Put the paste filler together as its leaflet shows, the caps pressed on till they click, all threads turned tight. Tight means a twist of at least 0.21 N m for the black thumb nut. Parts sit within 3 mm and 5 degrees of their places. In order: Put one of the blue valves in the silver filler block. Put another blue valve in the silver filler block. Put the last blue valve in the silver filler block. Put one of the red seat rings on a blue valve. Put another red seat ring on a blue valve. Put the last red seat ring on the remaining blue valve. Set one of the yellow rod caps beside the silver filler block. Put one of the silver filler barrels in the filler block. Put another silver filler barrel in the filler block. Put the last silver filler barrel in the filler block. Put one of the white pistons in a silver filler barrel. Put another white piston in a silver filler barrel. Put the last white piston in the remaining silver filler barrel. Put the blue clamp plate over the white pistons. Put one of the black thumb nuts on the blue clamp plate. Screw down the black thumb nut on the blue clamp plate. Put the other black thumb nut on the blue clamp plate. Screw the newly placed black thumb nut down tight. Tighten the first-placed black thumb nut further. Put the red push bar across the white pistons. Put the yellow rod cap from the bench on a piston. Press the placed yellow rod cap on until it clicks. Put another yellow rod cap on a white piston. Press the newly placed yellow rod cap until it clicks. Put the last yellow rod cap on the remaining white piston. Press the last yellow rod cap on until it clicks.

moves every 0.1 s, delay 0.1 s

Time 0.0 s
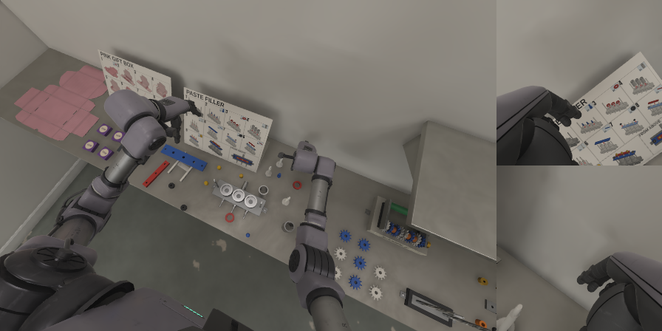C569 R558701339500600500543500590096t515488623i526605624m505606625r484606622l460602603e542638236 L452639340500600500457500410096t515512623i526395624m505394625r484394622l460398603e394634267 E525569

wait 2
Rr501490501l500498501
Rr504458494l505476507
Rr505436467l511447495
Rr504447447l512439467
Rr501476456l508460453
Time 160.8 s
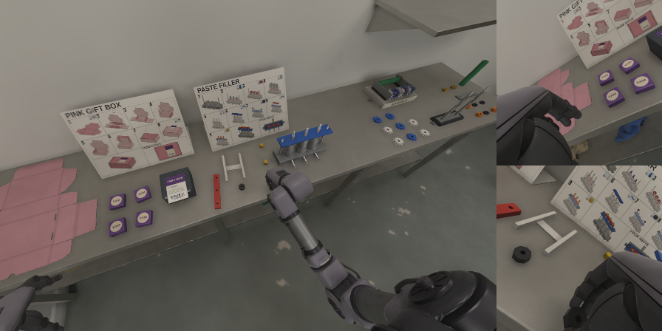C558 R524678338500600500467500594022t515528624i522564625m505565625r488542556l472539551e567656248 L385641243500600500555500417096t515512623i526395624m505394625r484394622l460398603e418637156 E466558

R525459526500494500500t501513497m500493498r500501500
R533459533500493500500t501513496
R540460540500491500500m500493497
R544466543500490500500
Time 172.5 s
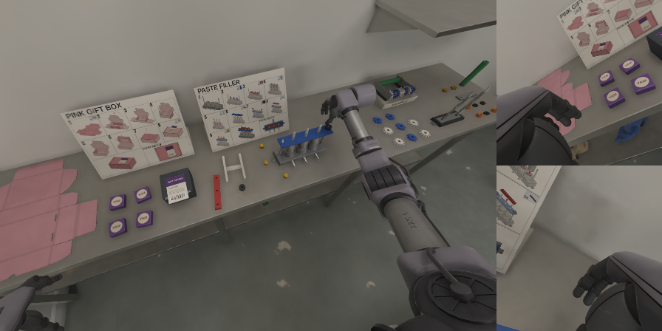C558 R590657411500600501492499600043t519523623i524582625m505581625r489540566l473538559e592617305 L385641243500600500555500417096t515512623i526395624m505394625r484394622l460398603e418637156 E466558

R496503480t494490501
R485504485t497485501
R479503494t501483501
R476503501t506486501
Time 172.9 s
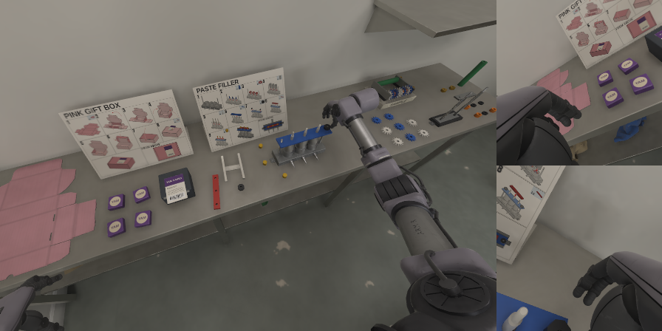C558 R586658406501600500491500600060t506507623i524582625m505581625r489540566l473538559e597620301 L385642242500600500556500417096t515512623i526395624m505394625r484394622l460398603e418637156 E466558

R478501501t510494501
R487499498t510502501
R506499494t505505501
R519500492t501506500
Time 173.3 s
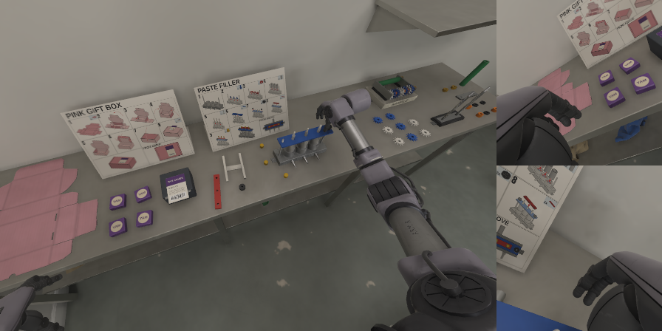C558 R583658405500600500491500600061t517506624i524582625m505581625r489540566l473538559e596622300 L385641243500600500555500417096t515512623i526395624m505394625r484394622l460398603e418637156 E466558

R517500494t499506500
hold
Rt499502500
hold
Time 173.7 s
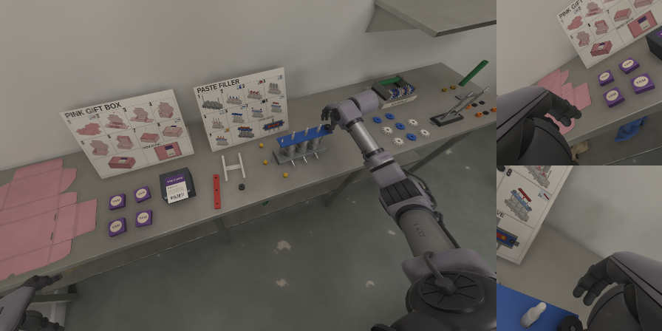C558 R587658403500600500491500600055t515512624i524582625m505581625r489540566l473538559e601620299 L385641243500600500556500417096t515512623i526395624m505394625r484394622l460398603e418637156 E466558

hold
hold
hold
R501501500
hold
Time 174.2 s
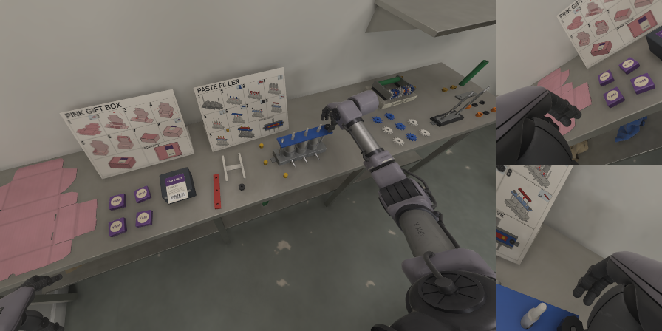C558 R587658403500600500491500600055t515512624i524582625m505581625r489540566l473538559e601620299 L385641243500600500556500417096t515512623i526395624m505394625r484394622l460398603e418637156 E466558

hold
hold
R500490500t500503500i500496500m500497500
R498481499500499500500t500505500i500495500m500496500
R491473495500497500500m500496500
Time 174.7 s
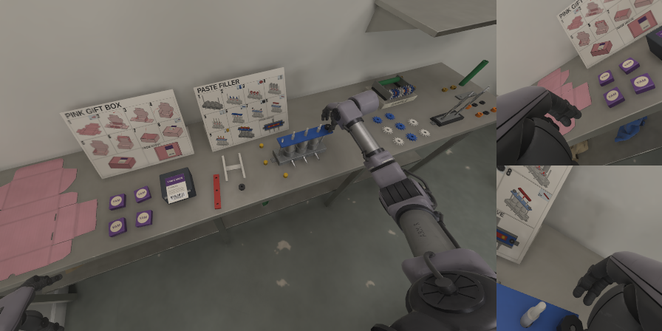C558 R587656403500600500491500600052t515513624i524580625m505580625r489540566l473538559e602619299 L385641242500600500556500417096t515512623i526395624m505394625r484394622l460398603e418637156 E466558

R480472488500494500500t500504500i500495500m500496500
R465476478500490500500t499500500i500500501m500500501
R452483470500487500500t500504500i500498500m500498500r500500499
R445490465499485500500t500501500m500499500r500500501
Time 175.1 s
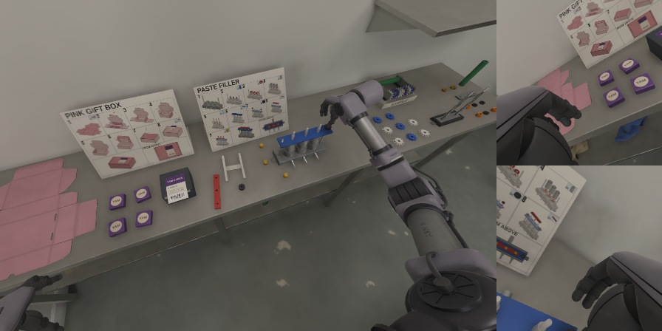C558 R574644395501600501478499598045t515517624i523577626m505577625r489540566l473538559e606618296 L385641243500600500556500417096t515512623i526395624m505394625r484394622l460398603e418637156 E466558

R442495463499483501500m500499500
R441500463499483501500t500505500i500496500m500497500r500500499l500500499
R442503463499483500500t500501500i500499500m500499500r500500499l500500501
R442506464499483500500t500504500i500499500m500498500l500500501
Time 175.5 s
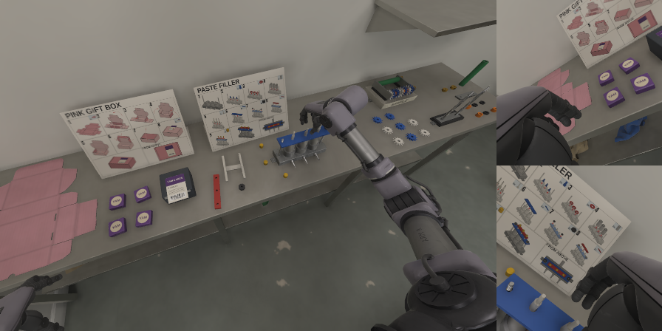C558 R550644380501600501456500590038t515521624i523573625m505574625r489540565l473538559e599627293 L385641243500600500556500417096t515512623i526395624m505394625r484394622l460398603e418637156 E466558

R441509463499483501500t500499500i500501500m500501500r500500501l500500501
R443512464500484501500i500501500
R443515464500484500500t500498500
R445519466499484500500
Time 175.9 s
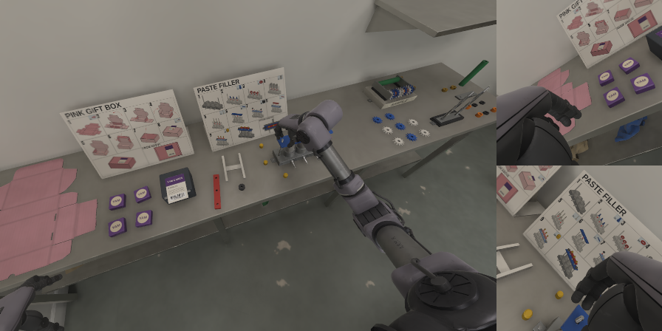C558 R526648364501600501436500577040t515520624i523574625m505575625r489540566l473538560e578641287 L385641242500600500556500417096t515512623i526395624m505394625r484394622l460398603e418637156 E466558

R445523466499484500500m500499500
R448528467500485500500
R451533469500486500500
R458538474499488500500
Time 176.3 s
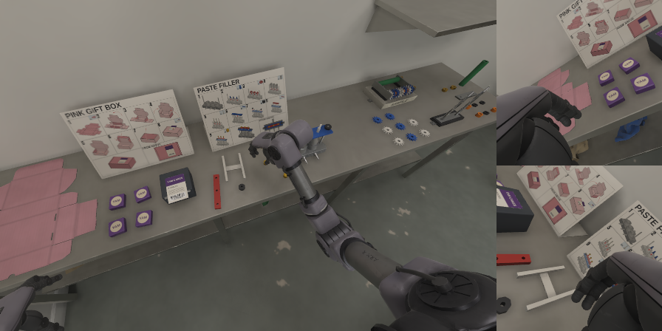C558 R503660351501600501420500560040t515519624i523574625m505574625r489540566l473538560e554650273 L385641242500600500556500417096t515512623i526395624m505394625r484394622l460398603e418637156 E466558

R467540479499491500500
R478539485500494501500
R486536490500496501500
R494528496
